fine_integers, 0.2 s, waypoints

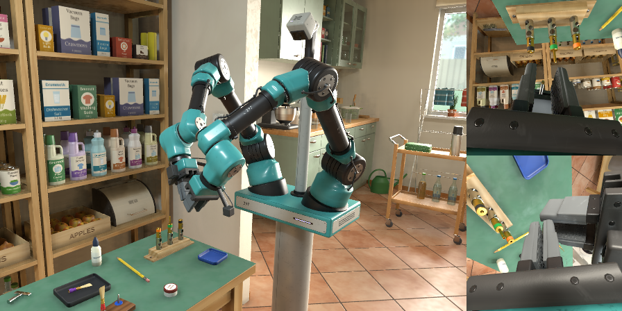R 662 11 179, 21 53 -82, -1 84 54, 4. L 668 41 160, 8 -61 -79, 98 -11 18, 22. Camera 1364 788 518, -74 -64 -20, -65 76 3
66160,1096,17854,791,28159,8198,360,66784,4120,15981,19491,16423,-4686,2231

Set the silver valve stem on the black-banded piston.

66170,1087,17866,792,28158,8199,0,66778,5612,17181,19493,16428,-4666,5031
